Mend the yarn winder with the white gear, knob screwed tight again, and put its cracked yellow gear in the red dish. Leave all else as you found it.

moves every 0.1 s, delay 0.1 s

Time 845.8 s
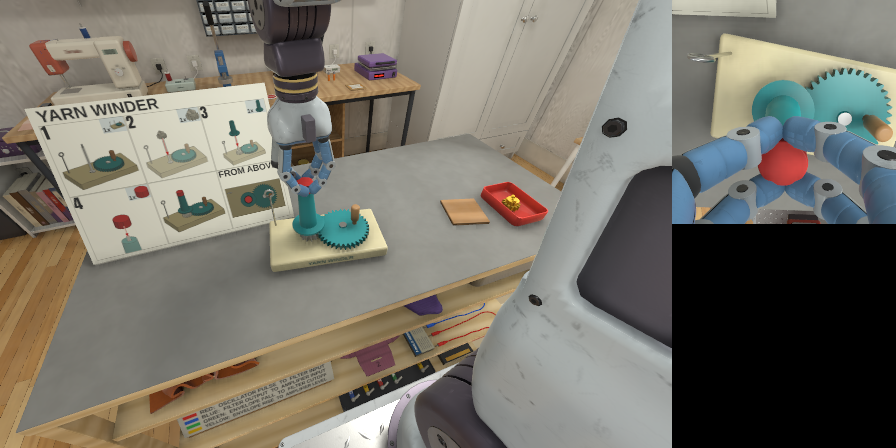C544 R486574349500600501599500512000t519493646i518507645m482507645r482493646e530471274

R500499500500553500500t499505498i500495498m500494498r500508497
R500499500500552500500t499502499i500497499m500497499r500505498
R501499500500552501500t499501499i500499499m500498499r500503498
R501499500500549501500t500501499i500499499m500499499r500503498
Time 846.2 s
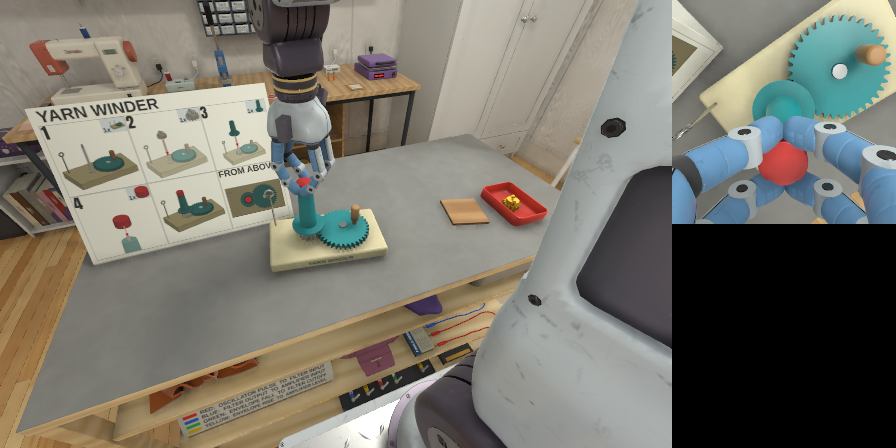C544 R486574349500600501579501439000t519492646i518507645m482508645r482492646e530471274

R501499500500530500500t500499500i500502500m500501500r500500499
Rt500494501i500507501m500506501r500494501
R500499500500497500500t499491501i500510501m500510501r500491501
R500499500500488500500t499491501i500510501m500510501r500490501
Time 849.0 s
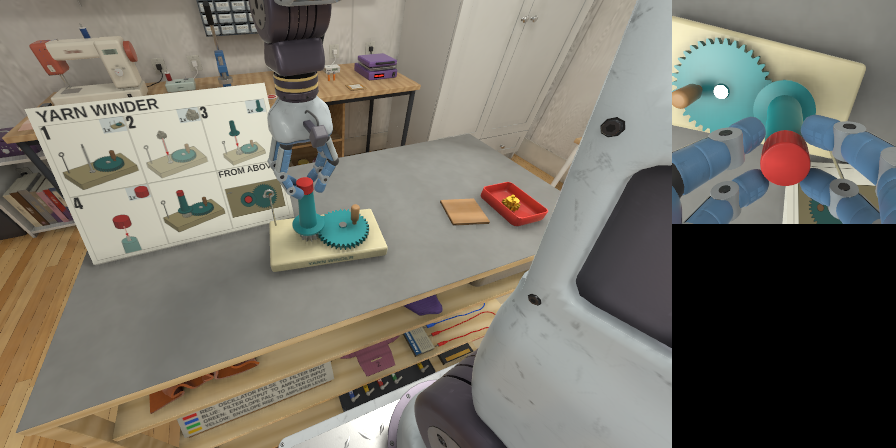C544 R486573349500600500420500439021t518482647i518518647m482518646r482482647e530471275

R499500500500446500500
R500500500500446500500t500502500i500498500m500499500r500502500
R500500500500447500500t500506500i500494500m500495500r500505500
R500499500500450500500
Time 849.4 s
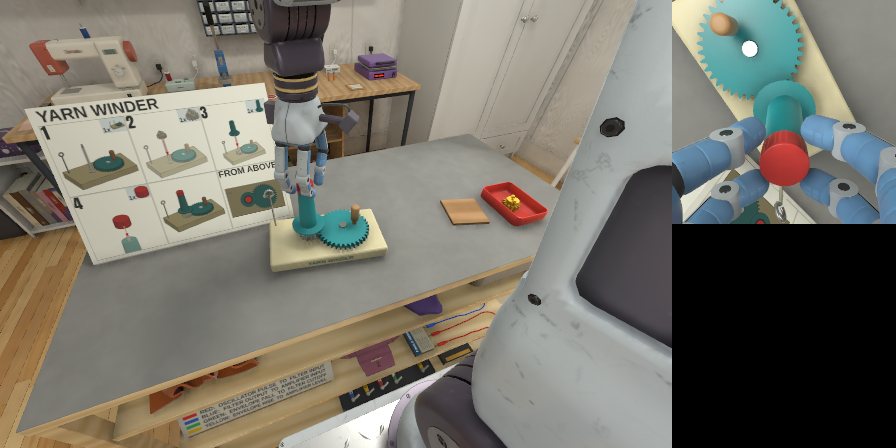C544 R486573349500600500498500400014t518485647i518515647m482516647r482485647e530471274

R500500500500465499500t500506500i500494500m500495500r500505500
R500500500501482500500t500504500i500495500m500495500r500505500
R500500500500493500500t500510496i500486494m500487495r500513495
R500500500500498500500t500517491i500476487m500476487r500524487
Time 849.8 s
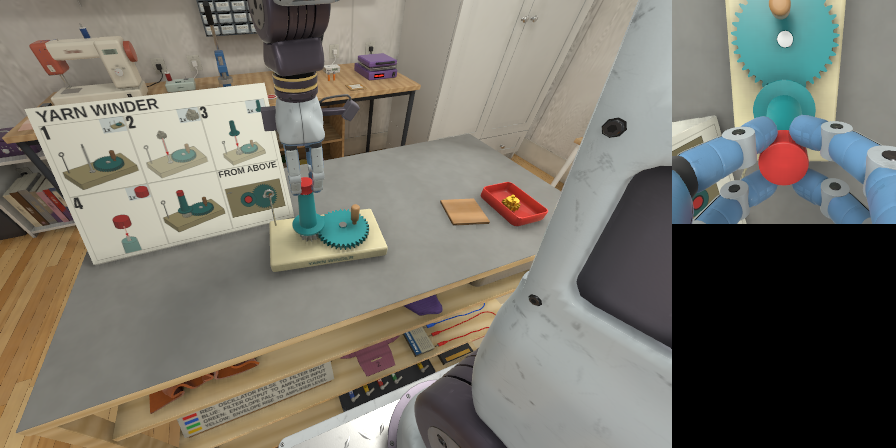C544 R486573349500600500523500403003t518490647i518509646m482511647r482489647e530471274

Rt500517490i500477486m500475486r500525486
R500499500t500512493i500480489m500478488r500522488
Rt500509495i500484492m500482491r500518491
Ri500485492m500485492
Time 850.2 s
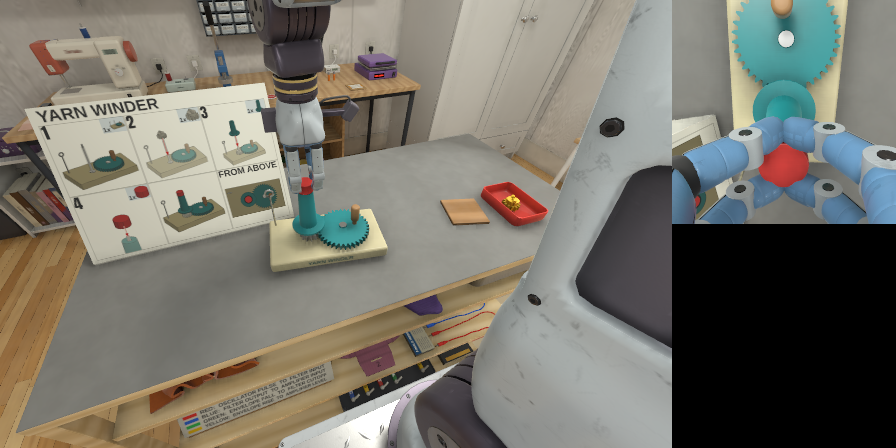C544 R486574349500600501523501403000t519494644i518506644m482507644r482492645e530471274

Rr500516492
R501498500500498500500
R501498500500510500500
R501498500500532500500t499510495i500483491m500483491r500518491
R500498500500548500500t499512494i500481490m500481490r500520489
R501498500500554501500t499514493i500479488m500478488r500523487
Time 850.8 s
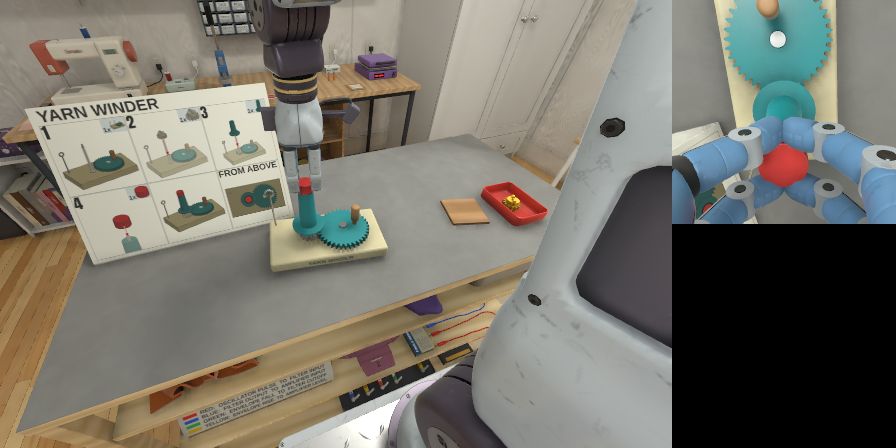C544 R486574349500600501484501401000t519494644i518505644m482507644r482493645e530471275

R501498500500554501500t499516492i500477487m500476487r500524486
R501498500500554501500
R501498500500554500500t499514493i500478488m500478488r500522488
R501498500500554501500t500512494i500480490m500480490r500520490
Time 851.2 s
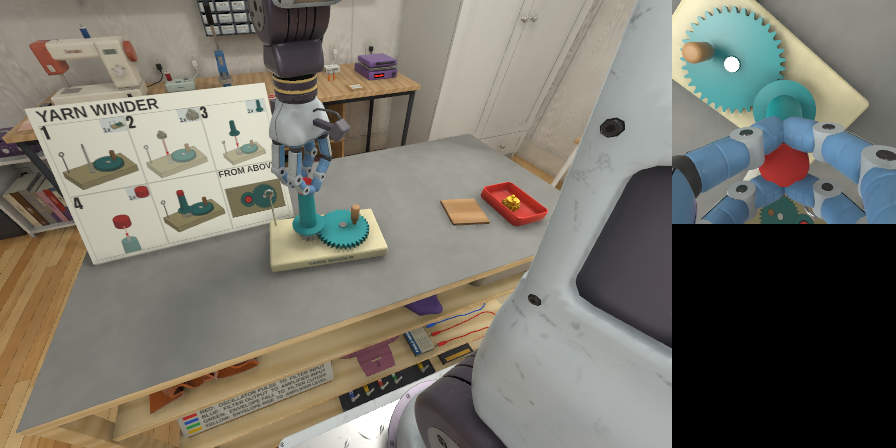C544 R486574349500600501424500435000t519495644i518506644m482507645r482494645e530471274

R501499500500554501500t500510495i500483492m500483491r500517491
R501499500500554501500t499509496i500486493m500485493r500514493
R501499500500554500500t499507497i500488495m500488494r500511494
R501499500500554500500t499505498i500491496m500490496r500509496
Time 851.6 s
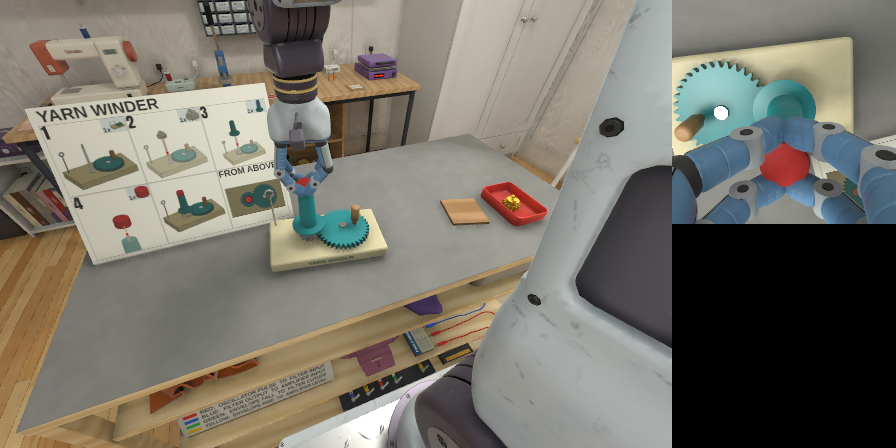C544 R486574349500600500402500520000t519494645i518506645m482508645r482494645e530471275

R501499500500554501500t500504499i500493497m500492497r500507497
R501499500500554501500t500502499i500495498m500494498r500505498
R501499500500542500500t499501500i500497499m500496499r500503499
R501499500500520500500t499500500i500498500m500497499r500502500
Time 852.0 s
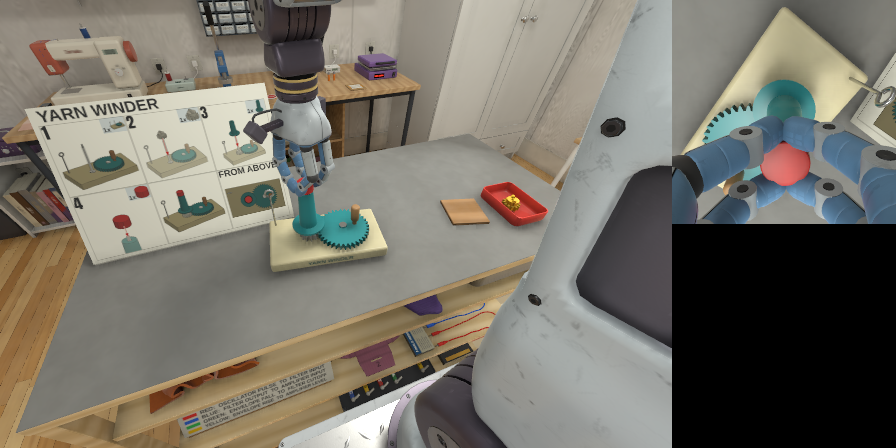C544 R486574349500600500437500577000t519494645i518507645m482508646r482493645e530471274

R501499500500505500500i500499500m500498499r500501499
Rt499500500r500501499
Ri500500499
R501500500500512500500t500499500i500501500m500499500r500501500
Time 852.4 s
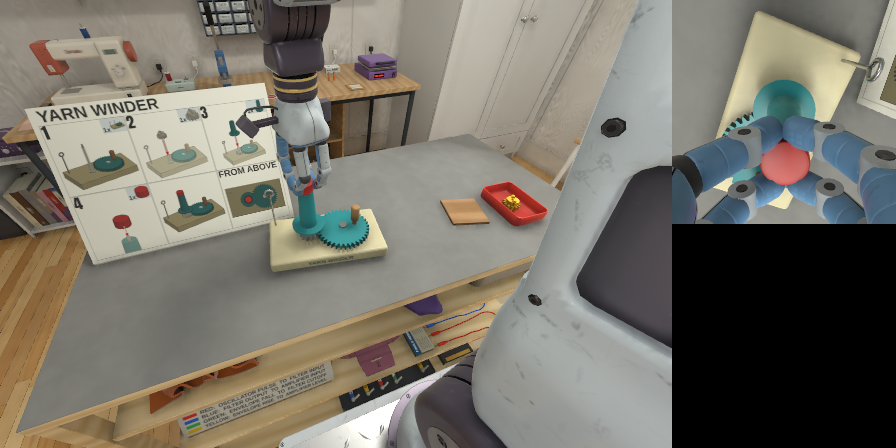C544 R486574349500600500445500583000t519493646i518507646m482509646r482492646e530471274

R501500500500533500500r500500501
R501500500500548500500t500501500i500500501
R501500500500553500500
R501500500500554500500t499501500r500500499
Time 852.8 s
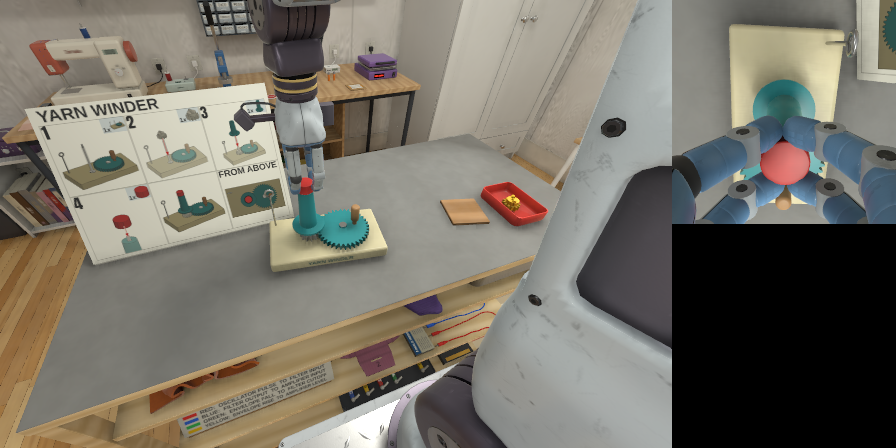C544 R486574349500600501494499600000t519492646i518507646m482509646r482492647e530471274

R501500500500554501500
R501500500500554501500
R501500500500554500500
R501500500500542500500
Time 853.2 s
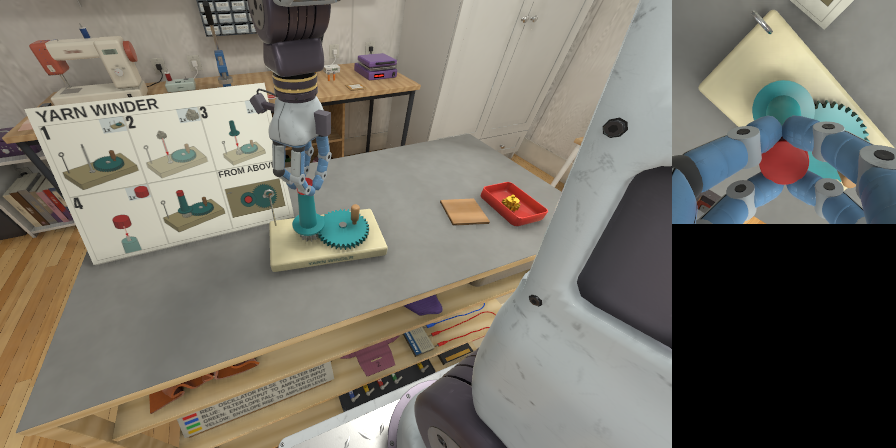C544 R486574349500600501567500574000t519491647i518506646m482509646r482492646e530471274

R501500500500521500500t500500499i500502500
hold
hold
hold
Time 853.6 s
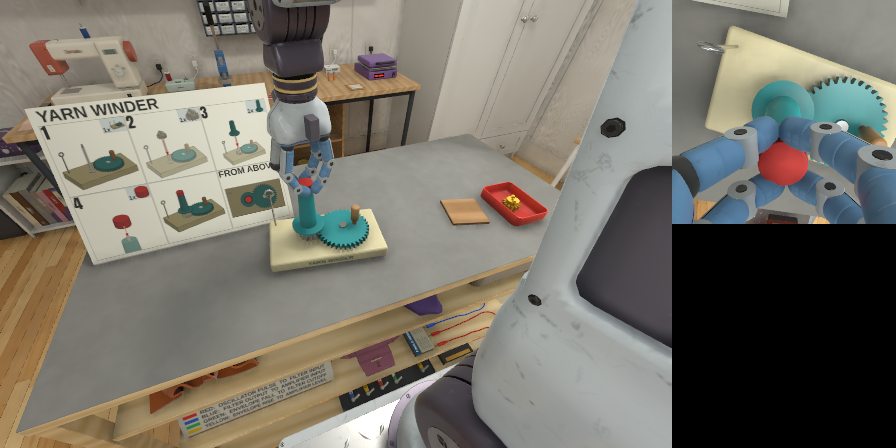C544 R486574349500600501585500552000t519490646i518505645m482509647r482492646e530471274

R501499499500519500500t500503499i500501500m500496498r500502499
R501499499500536501500t500505499i500499499m500494498r500504499
R500499500500527501500t500507499i500496499r500504499
R500499500500510500500t500506498i500498499r500502499
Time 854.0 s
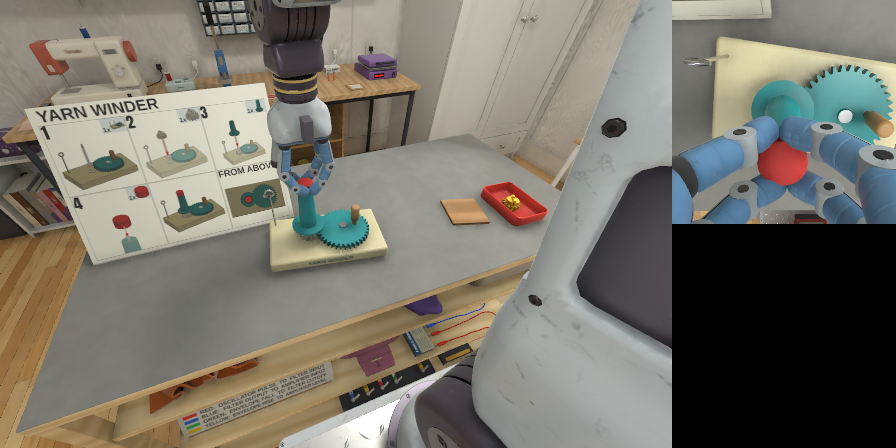C544 R486574349500600501597500524000t519490647i518505645m482509646r482495645e530471274

Ri500499500m500496499r500499500
R501499500500501500500t500504498i500500499m500497498
R501499500500503500500t500503499i500501500m500498499r500498501
R500499500500514500500i500502500r500497501
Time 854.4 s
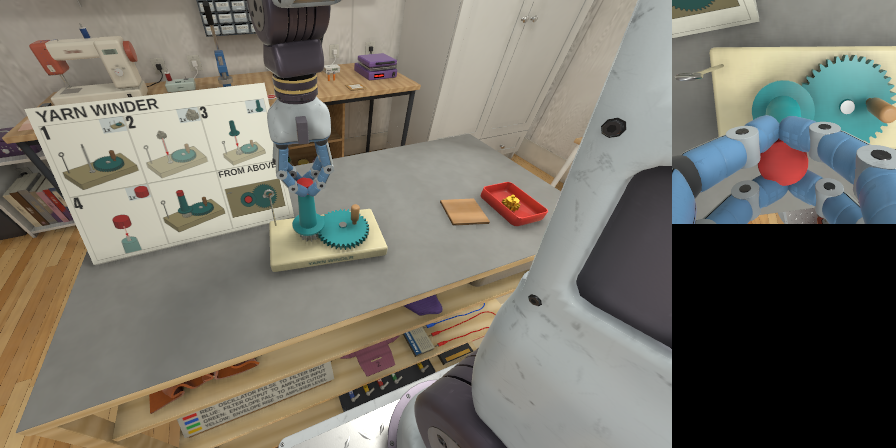C544 R486574349500600501598500520000t519491647i518504645m482509646r482495645e530471274

R500499500500523500500m500499500
R500499500500517500500i500503501r500496501
R501499500500507500500
Rt499503499
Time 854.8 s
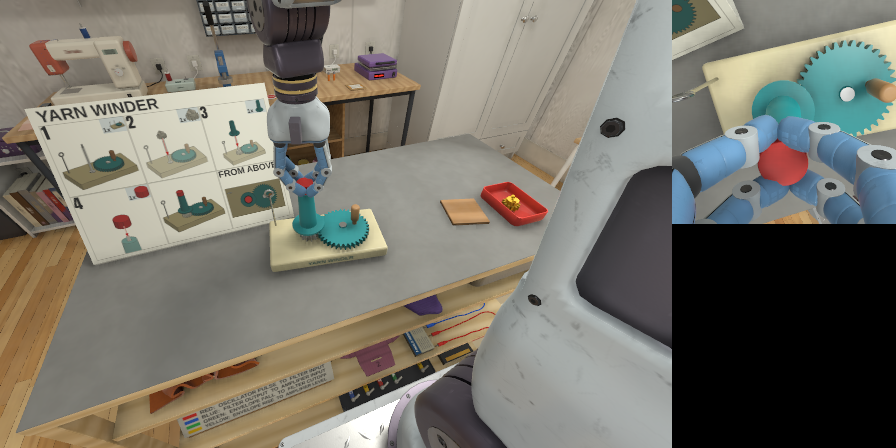C544 R486574349500600501600500498000t519490647i518504645m482510647r482496645e530471274

Ri500505502
R500499500500503500500
R500499500500510500500
R500499500500516500500
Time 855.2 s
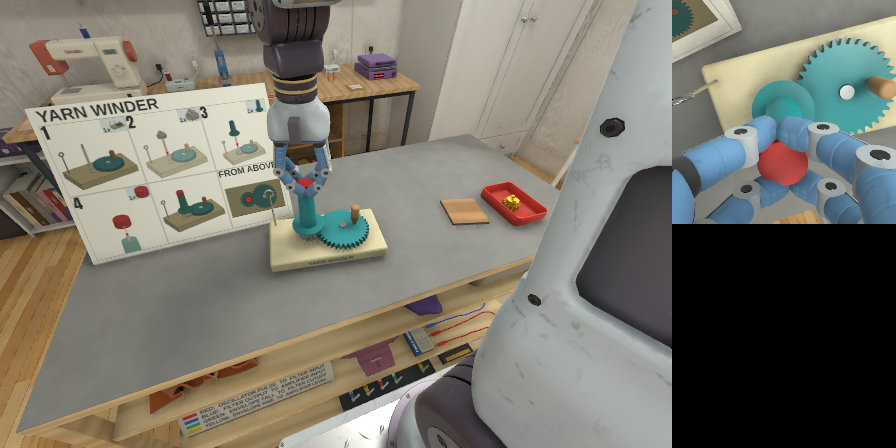C544 R486574349500600501600500493000t518489647i518503645m482510647r482496645e530471274

R501499500500513500500
hold
hold
R500499499500500500500t500503499i500504501m500498499r500496501
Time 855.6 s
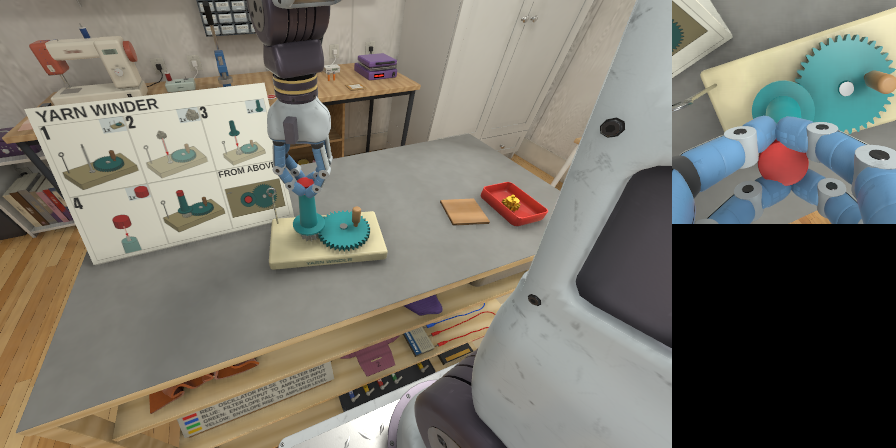C544 R486574349500600501599500484000t518489647i518503645m482511647r482497645e530471274

R500499499500498500500t500501500i500501501m500499500r500498501
R500499499499496500500t500499500i500501500m500501500r500499500
R500499499499496500500
R500499499500498500500t500499500m500501500r500499500
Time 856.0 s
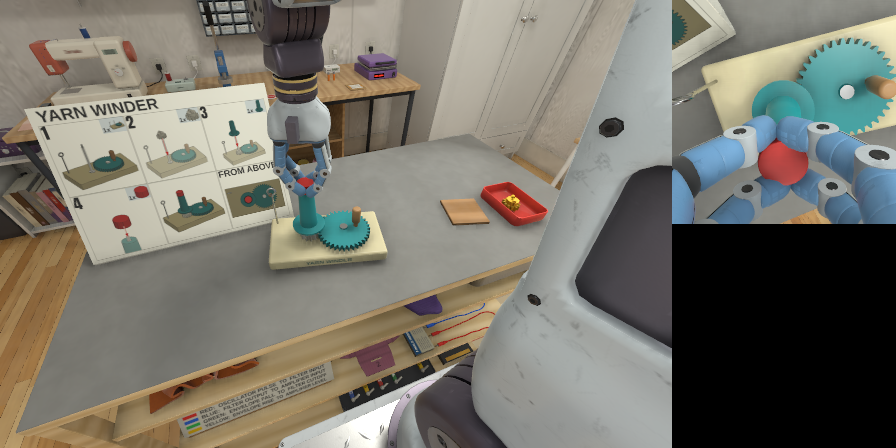C544 R486574349500600501600500492000t519488648i518504645m482512647r482496645e530471275

R500498499t500501500m500499500r500500499
R500491499t500498500i500502500m500502500r500498500
R500482499t500494500i500507500m500505500r500493500
R500470500t500491499i500514500m500508499r500486500
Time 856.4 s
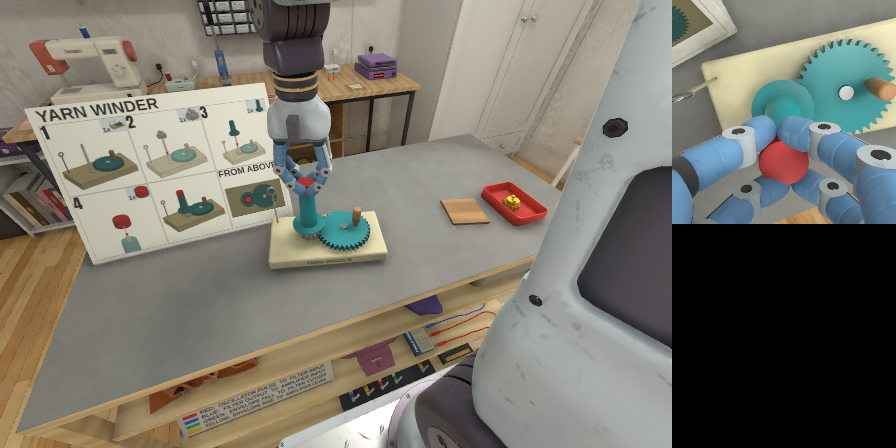C544 R486572348500600501600500492004t519486648i518507646m482513647r482494646e531471273

R499461500t500491499i500519500m500510500r500480500
R500461500t500491499i500517500m500511499r500483500
R500463500t500491500i500513501m500512500r500487501
R500470500t500490500i500510501m500512500r500490501
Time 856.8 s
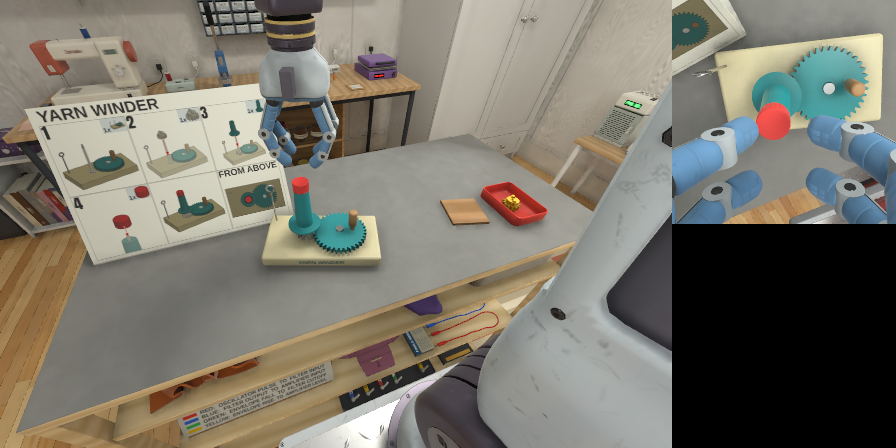C544 R486555349500600501600500491035t519475647i518526646m482525646r482474646e533470269

R500478499t500490500i500510501m500512500r500490501
R500488500m500507500
hold
hold
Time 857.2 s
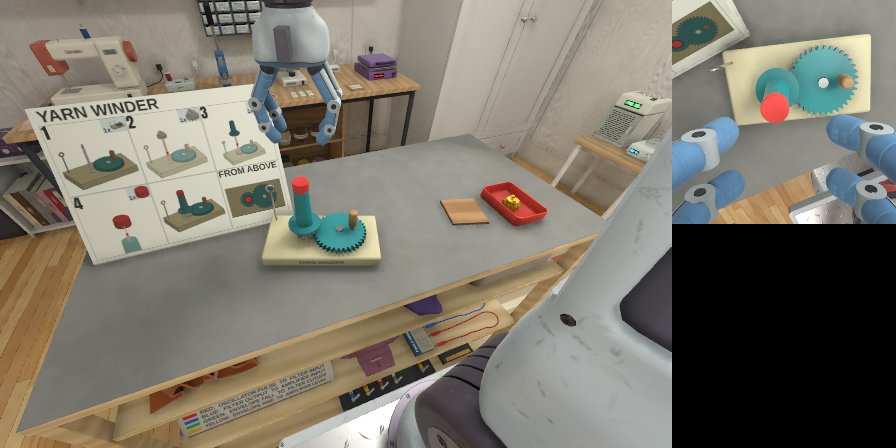C544 R486549349500600501600500491054t519465647i518535647m482535646r482465647e534470268

hold
hold
hold
hold
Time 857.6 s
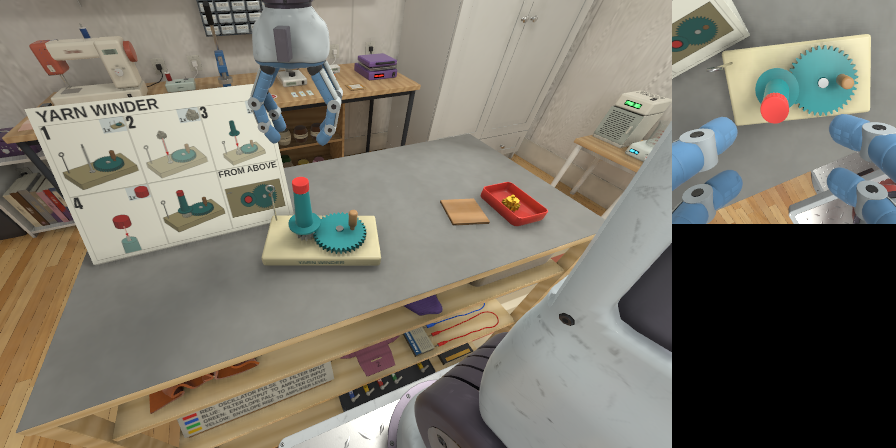C544 R486549349500600501600500491054t519465647i518535647m482535646r482465647e534470268

hold
hold
hold
hold
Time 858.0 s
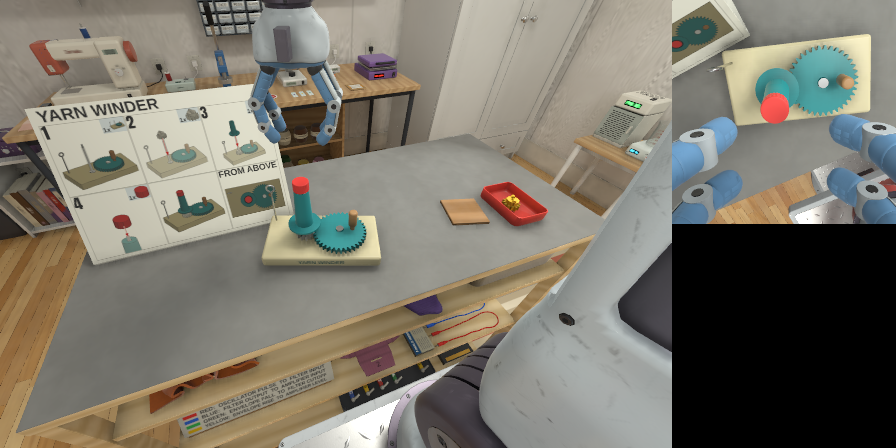C544 R486549349500600501600500491055t519465647i518535647m482535646r482465647e534470268

done
